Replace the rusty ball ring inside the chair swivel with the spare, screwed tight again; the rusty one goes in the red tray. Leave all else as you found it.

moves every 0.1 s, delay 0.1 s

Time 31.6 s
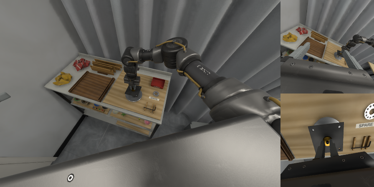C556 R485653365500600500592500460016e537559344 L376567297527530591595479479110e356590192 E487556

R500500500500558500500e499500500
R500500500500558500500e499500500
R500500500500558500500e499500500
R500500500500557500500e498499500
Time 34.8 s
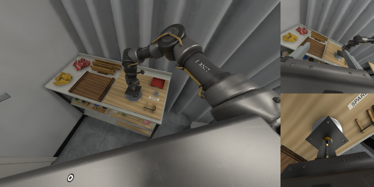C556 R485652365500600500581500441008e533549343 L376567297527530591595479479110e356590192 E487556

R500500501500443500500e500501501
R499500501500443500500e499501500
R499500501500443500500e499500500
R499500501500443500500e499500500
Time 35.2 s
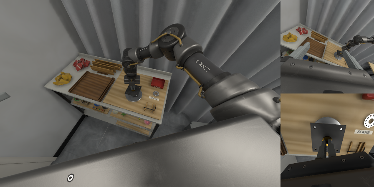C556 R485652365500600500600500508008e532549343 L376567297527530591595479479110e355590192 E487556

R499500501500442501500e501499501
R499500501500442501500e502501500
R499500501500443500500e499501500
R499500500500443500500e498499501
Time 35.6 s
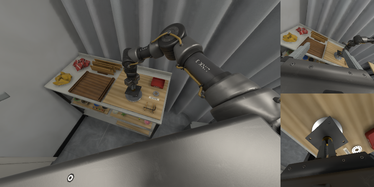C556 R485652365500600500555500584008e532549343 L376567297527530591595479479110e355590192 E487556

R499500500500442501500e501499501
R499500500500442501500e502500501
R499500500500442500500e500501501
R499500500500443500500e499500500
